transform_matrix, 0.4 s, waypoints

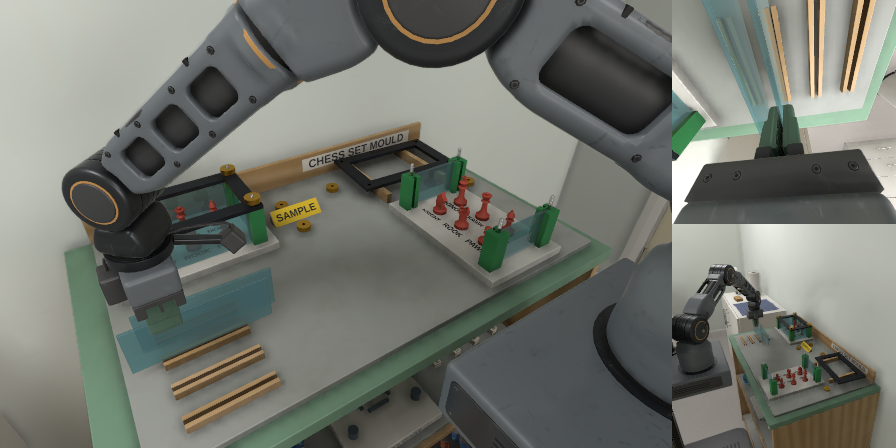R 434 417 96, 0 1 -100, -100 -1 0, 4. Base. Camera 11 418 495, 70 -41 -58, -52 -85 -1
matrix: 0.010 -1.000 -0.001 0.434 -1.000 -0.010 0.011 0.417 -0.011 0.001 -1.000 0.096; gripper: 0.004
base: 0.000 0.000 0.000

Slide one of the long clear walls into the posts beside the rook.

matrix: 0.196 -0.981 0.001 0.430 -0.981 -0.196 0.006 0.372 -0.006 -0.002 -1.000 0.176; gripper: 0.000
